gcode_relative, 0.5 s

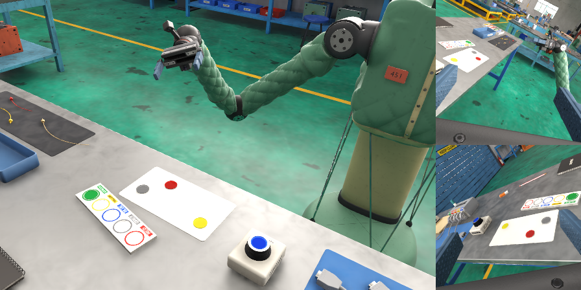R 645 -549 212, 87 48 -13, 42 -85 -32, 110. L 609 164 283, 26 -96 -7, -94 -27 21, 110. Camera 1366 60 588, -70 -45 -55, -56 83 4

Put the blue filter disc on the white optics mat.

T1 G91 G1 X52.5 Y100.7 Z-13.5 A-6.6 B5.7 C-3.0 S110.0
T2 G91 G1 X0.0 Y-0.2 Z0.0
